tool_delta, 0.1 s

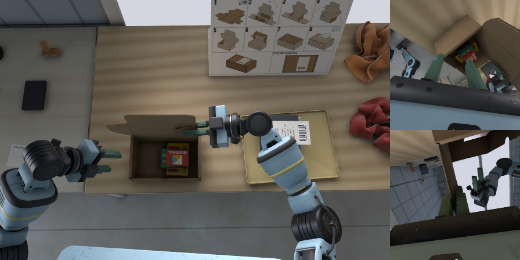R -28 875 244, -97 24 -2, 2 0 -100, 8. L -239 880 152, 52 85 13, 62 -47 63, 45. Base. Camera 1023, 0 96 27, 100 0 0

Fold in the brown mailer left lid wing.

R500500500500500500493 L514494488490483478494 B500500500
